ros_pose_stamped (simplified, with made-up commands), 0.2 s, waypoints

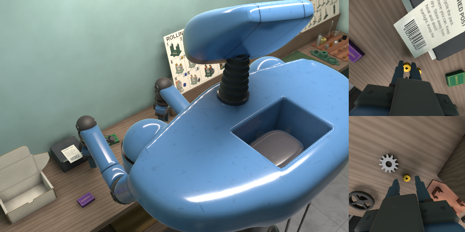R 609 -234 41, 0 0 -100, 51 -86 0, 42. L 591 161 48, 0 0 -100, 73 -69 0, 19. Base. Camera -399 547 1224, 57 -48 -67, -64 -77 1
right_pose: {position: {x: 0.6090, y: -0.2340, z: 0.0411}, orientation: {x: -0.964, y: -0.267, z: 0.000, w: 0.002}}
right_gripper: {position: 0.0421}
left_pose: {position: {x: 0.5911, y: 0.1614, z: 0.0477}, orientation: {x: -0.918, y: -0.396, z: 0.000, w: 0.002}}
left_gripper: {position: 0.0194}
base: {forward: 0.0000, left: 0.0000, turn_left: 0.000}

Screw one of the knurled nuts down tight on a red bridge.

right_pose: {position: {x: 0.6090, y: -0.2337, z: 0.0237}, orientation: {x: -0.965, y: -0.262, z: 0.000, w: 0.002}}
left_pose: {position: {x: 0.5911, y: 0.1614, z: 0.0477}, orientation: {x: -0.918, y: -0.396, z: -0.001, w: 0.001}}
left_gripper: {position: 0.0005}
